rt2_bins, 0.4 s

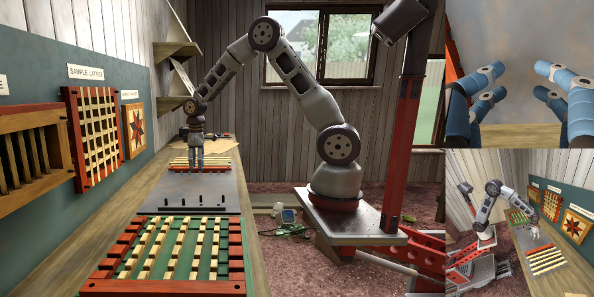R 777 -231 926, 0 0 -100, 0 100 0, 36, tips 19 -26 146, 18 26 147, -18 26 146, -18 -26 146. Camera 657 808 1245, 1 -97 -23, -100 -1 0

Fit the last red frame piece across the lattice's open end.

0 128 59 128 128 128 128 184 128 128 128 128 128 128 128 128 128 128 128 128
